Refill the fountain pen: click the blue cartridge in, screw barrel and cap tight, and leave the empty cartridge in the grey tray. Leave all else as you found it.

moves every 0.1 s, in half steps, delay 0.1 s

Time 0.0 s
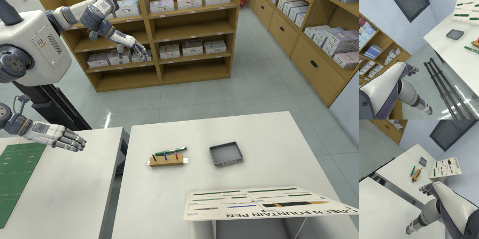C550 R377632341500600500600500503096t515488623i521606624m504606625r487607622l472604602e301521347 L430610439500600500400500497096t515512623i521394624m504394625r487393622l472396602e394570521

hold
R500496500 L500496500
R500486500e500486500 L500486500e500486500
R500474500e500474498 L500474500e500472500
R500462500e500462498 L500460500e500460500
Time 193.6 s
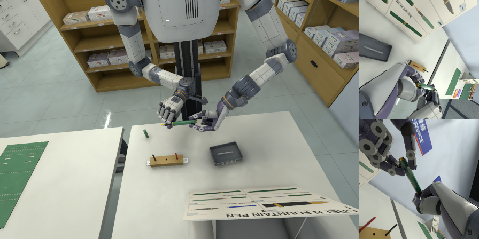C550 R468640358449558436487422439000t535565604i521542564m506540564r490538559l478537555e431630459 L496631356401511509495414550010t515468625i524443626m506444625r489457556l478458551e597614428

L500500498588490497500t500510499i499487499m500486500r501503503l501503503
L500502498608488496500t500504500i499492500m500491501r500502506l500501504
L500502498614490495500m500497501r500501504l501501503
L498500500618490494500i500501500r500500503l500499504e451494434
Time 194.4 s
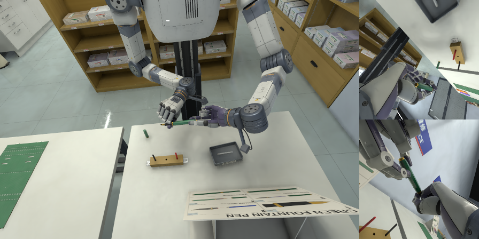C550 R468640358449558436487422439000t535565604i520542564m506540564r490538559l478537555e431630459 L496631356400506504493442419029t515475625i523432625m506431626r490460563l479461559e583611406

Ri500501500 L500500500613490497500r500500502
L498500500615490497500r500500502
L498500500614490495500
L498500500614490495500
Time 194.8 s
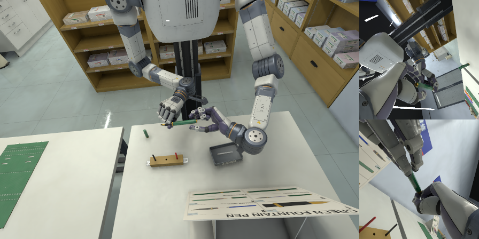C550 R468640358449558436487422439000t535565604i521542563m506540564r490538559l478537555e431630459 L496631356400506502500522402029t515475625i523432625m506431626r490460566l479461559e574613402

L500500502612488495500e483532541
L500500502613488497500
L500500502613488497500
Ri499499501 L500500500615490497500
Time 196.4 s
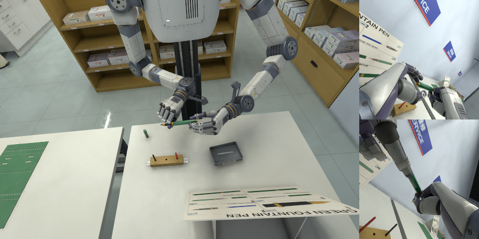C550 R468640358449558436487422439000t535565604i521542563m506540564r490538559l478537555e431630459 L496631356401510505508520598029t515475625i523432625m506431626r490460566l479461560e599614435

hold
Ri499500500 L500498500t500494500i500504501m500506500
L500496500
L500496500t500494500i500505500m500506500
Lt500495500i500507500m500506500
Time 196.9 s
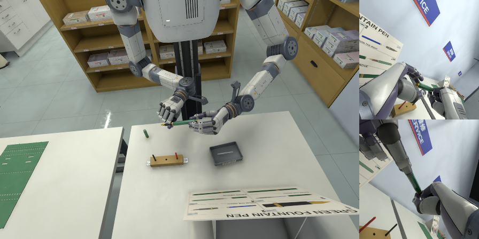C550 R468640358449558436487422439000t535565604i521542563m506540564r490538559l478537555e431630459 L496631356401511505508520598020t515470625i523435626m506436626r490460566l479461560e599614435

Ri499499501 Lt500495500i500507500m500506500
Lt500495500i500507500m500506500
Lt500499499i500507499
Lt500497499i500505499m500502499
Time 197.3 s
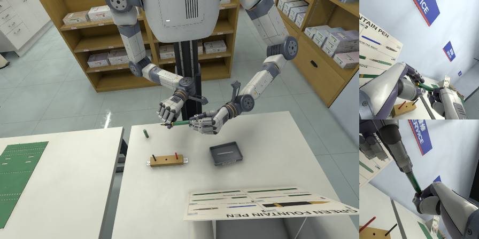C550 R468640358449558436487422439000t535565604i520541564m506540564r490538559l478537555e431630459 L496631356401511505508520598010t515467625i524442626m506442626r490460566l479461560e600614435

Lt501490497i499504498m500504497r500500499
L498500500492500500500t502482495i499505498m499506497r500500497l500500498
Ri500501500 L498500500453506501500t502483495l501500497
L500500500412512503500t501485496r500500497
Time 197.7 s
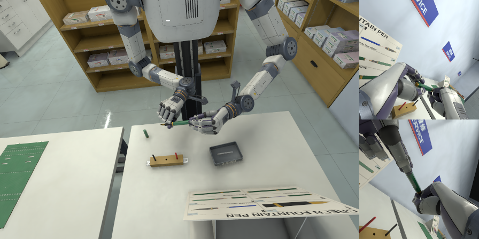C550 R468640358449558436487422439000t535565604i520541564m506540564r490538559l478537555e431630459 L496631356401511505508526596007t515465625i524444626m506442626r490460564l479461558e599614436

L500500500390514504500i498506498m500508497r500500497l501499497
L500500498386514505500t499486495i498508497m500508496r500500497e420532458
L500500498386514505500t499484494i498509496m500508496r500500497l500500498
L498500500386516505500t499483494i498510496m500508496r500500497l500500498
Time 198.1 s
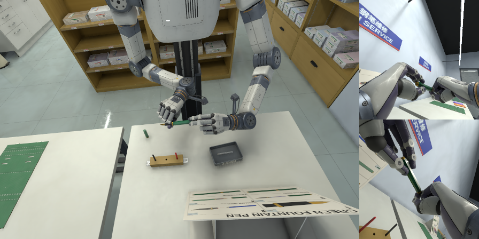C550 R468640358449558436487422439000t535565604i521542563m506540564r490538559l478537555e431630459 L496631356401513505514586549006t517464625i524444626m506443625r490460561l479460555e584622432

L500498500385516503500l500500498
L500498500385516503500r500499498l500499498
L500500500387516503500
L500500500385516503500
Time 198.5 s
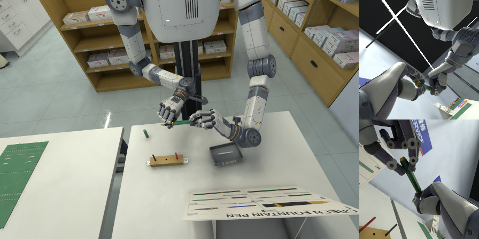C550 R468640358449558436487422439000t535565604i521542563m506540564r490538559l478537555e431630459 L496631356401514504512594468006t517464625i524444625m506443625r490460558l479460552e574621416

Ri500499500 L500500500387516503500r500499499l500499499
L500498498385516503500
L500498500385516503500
Ri499500501 L500498500385516503500t498483494r499499499l500499499
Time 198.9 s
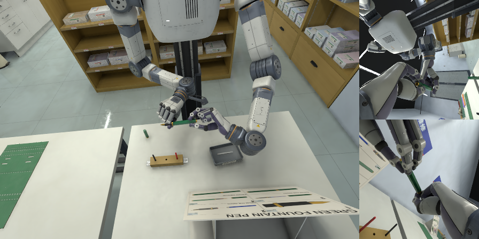C550 R468640358449558436487422439000t535565604i521541563m506540564r490538559l478537555e431630459 L496631356401514503503540408006t517464625i524444625m506443625r490459557l478459551e572614403

L502500500387514503500
L502500500385514503500e541492515
L500500502385514503500
L500500500385514503500
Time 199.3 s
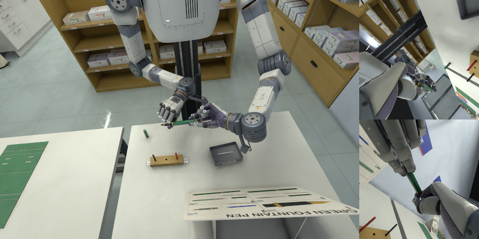C550 R468640358449558436487422439000t535565604i521541564m506540564r490538559l478537555e431630459 L496631356401513502493459409006t516464625i524444625m506443625r490458556l478458551e580611403

Ri499501500 L500500500387514503500
L500500500390514504500
L500500500388514505500
L500500500386514505500e540512573
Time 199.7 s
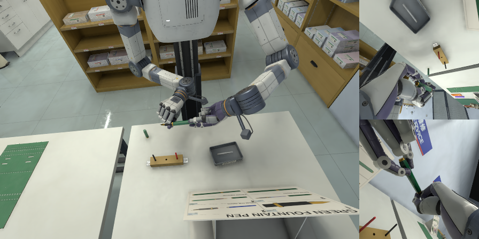C550 R468640358449558436487422439000t535565604i520542563m506540564r490538559l478537555e431630459 L496631356401512502488405469006t516464625i524444625m506443625r490458556l478458551e590611411

Ri500500501 L500500500386512505500
L500500502394512503500
L500498502433506502500
Lt497483494r500499500
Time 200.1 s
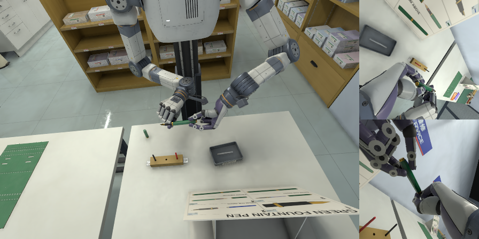C550 R468639358449558436487422439000t535565604i521542563m506540564r490538559l478537555e431630459 L496630357401511503492412546006t516464625i524444625m506443625r490458556l478458551e598613426

hold
Ri499501501
Rt496515478 L500502500500500500500
hold
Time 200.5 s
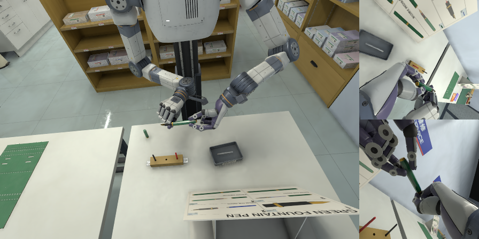C550 R468640358449558436487422439000t535565604i521542563m506540564r490538559l478537555e431630459 L496630356401511503492413549006t516464625i524444625m506443625r490457556l478458551e598613428

Rt495515478
Ri500501502
hold
Lt498491497i499505498m500504498
Lt500501500i500501500m500501500
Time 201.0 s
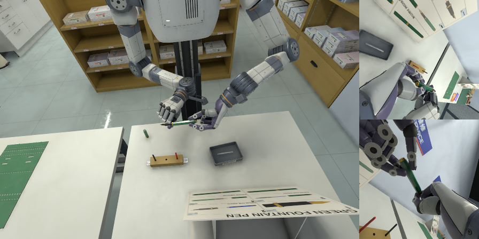C550 R468640358449558436487422439000t535565604i521542563m506540564r490538559l478537555e431630459 L496630357401511503492414550006t516464625i524444625m506443625r490457556l478458551e598613428

Lt500502500i500498500m500498500
Lt499504500i500496500m500495500
L500502498523496501500t499509500i500489500m500488500r500501502l500501501
Rt495515479 L500502498565490498500t498510500i499488500m500487500r500502504l501503503
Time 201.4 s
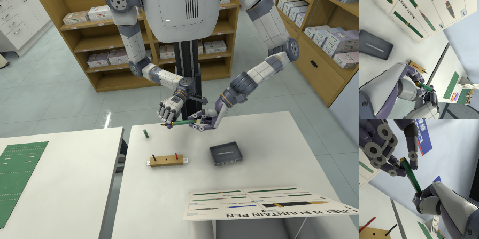C550 R468640358449558436487422439000t535565604i521542564m506540564r490538559l478537555e431630459 L496630357401511503492414550011t517467625i525442626m506441625r490457556l478458551e598613428

L500500498598488497500t499506500i499492500m500493500r500501503l500501504
Ri499500501 L500498498608486496500r500501506l500501503
L500498500608486496500t500499500l501501505
L500498500610486496500m500501500r500501505e453496441
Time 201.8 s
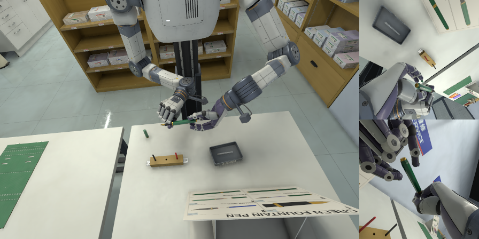C550 R468640358449558436487422439000t535565604i521542564m506540564r490538559l478537555e431630459 L496631356401511500489401492030t515476625i524431626m506430625r490459561l478460554e594612417

L500500500609488498500r500500502l501500504
L498500500609488498500r500500502
L498500500609486498500l500500501
Ri500500501 L500498500608486496500
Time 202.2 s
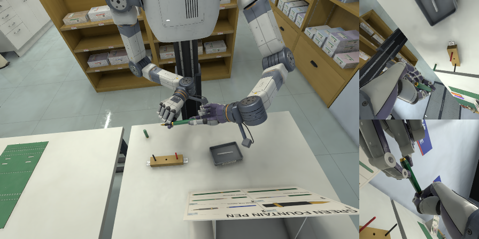C550 R468640358449558436487422439000t535565604i520542564m506540564r490538559l478537555e431630459 L496631356401513500492437423029t515475625i524431626m506431625r490460565l479461559e584611406

L500500500606486497500
L500500500607486499500
Ri499499500 L498500500607486499500
L498500500607486499500e467524518
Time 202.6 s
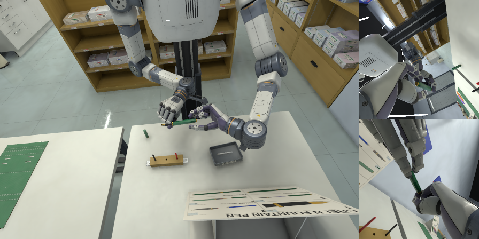C550 R468640358449558436487422439000t535565604i521542564m506540564r490538559l478537555e431630459 L496631356401515500501511401029t515475625i524431626m506431625r490460566l479461560e576612402

Rt495514479 L500502500609486498500
L500502500607486499500
Ri499500500 L500500500607486499500
L500500502607486499500
